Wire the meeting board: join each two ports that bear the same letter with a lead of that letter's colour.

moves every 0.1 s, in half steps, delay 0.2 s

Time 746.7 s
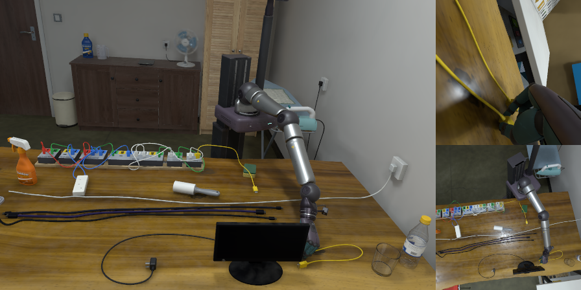C526 R592722482456588483536500407000t515535624i516556625m506544566r490540558l479541553e587631592

R505418520500508498500
R510402536500516500500m500501498r499501499l500501499
R515400555500524500500
R520408573500530500500
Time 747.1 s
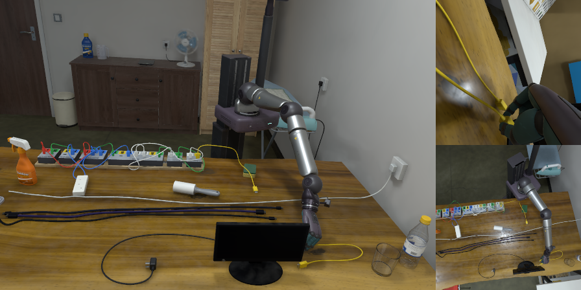C526 R593710485456589485532500405000t515535624i516556625m506544564r490541557l478541551e591618594

R523424587500536500500i503482493r500502500
R525438597500542502500
R528454605502546502500
R528464611502548502500
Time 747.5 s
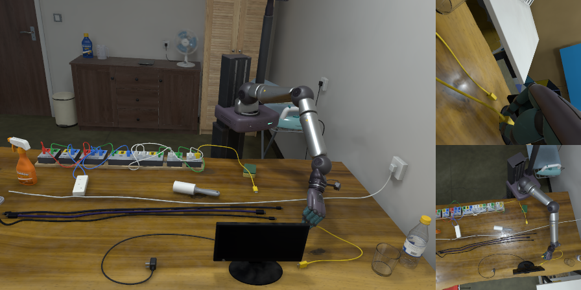C526 R597696499454589493513499401001t515535624i516556626m506545563r490543556l478542551e604604606

R528476613500548500500
R530484615500548500500
R530492615500550500500
R528496615502550502500
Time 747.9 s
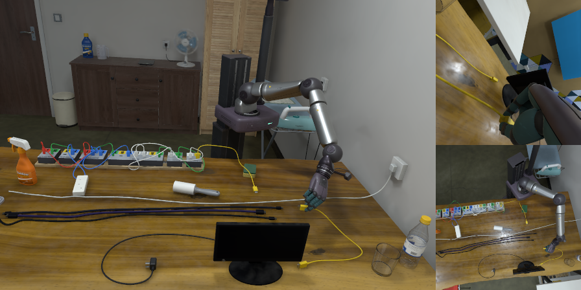C526 R602691519455589507484499401001t515535624i516556626m506545562r490543556l478542551e615599620

R528504615502550502500
R528508615502550502500
R528518615502548500500
R526526613502548500500
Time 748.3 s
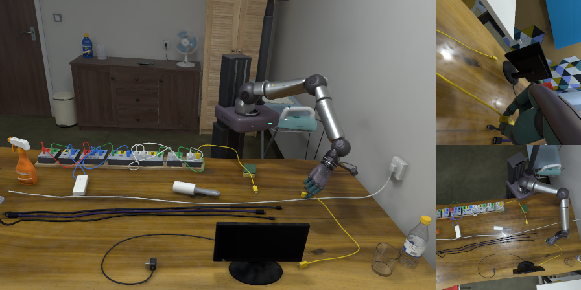C526 R608691542459589522452499412001t515535624i516556626m506545562r490543556l478542551e622599630

R526536611502546500500
R524548607502546502500
R523562597502542502500
R519578585500536500500
